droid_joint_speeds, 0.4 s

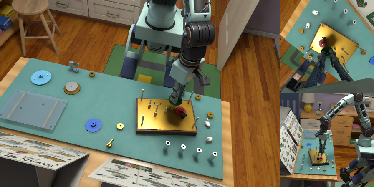R joints -5 22 16 111 -7 48 -34, 451 137 129, 0 1 -100, 85 -53 -1, 16. Torso joints 279. Base. Camera 980 57 772, -61 -7 -79, -22 97 9

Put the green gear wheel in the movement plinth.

[-0.04, 0.16, -0.04, 0.10, -0.08, -0.27, 0.06, 1.00, 0.000, 0.000, 0.000, 0.000]
